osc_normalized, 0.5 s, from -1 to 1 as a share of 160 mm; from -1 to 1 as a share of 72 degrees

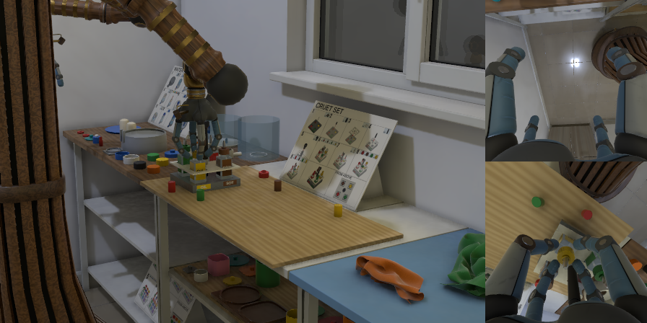R 453 -7 135, 0 -1 -100, 24 97 0, 46, tips 0 -33 179, 33 0 179, 0 33 179, -33 0 179. L 111 655 309, 0 0 -100, 66 -75 0, 195, tips 0 110 179, 110 0 179, 0 -110 179, -110 0 179. Base. Camera -548 -2062 698, 48 84 -25, 87 -49 0

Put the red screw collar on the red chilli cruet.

[0.001, -0.001, 0.377, 0.000, 0.000, 0.000, 0.52, 0.000, 0.000, 0.000, 0.000, 0.000, 0.000, 0.000, 0.000, 0.000, 0.000, 0.000, 0.000, 0.000, 0.000, 0.000, 0.000, 0.000, 0.000, -1.00, 0.000, 0.000, 0.000, 0.000, 0.000, 0.000, 0.000, 0.000, 0.000, 0.000, 0.000, 0.000, 0.000, 0.000, 0.000]
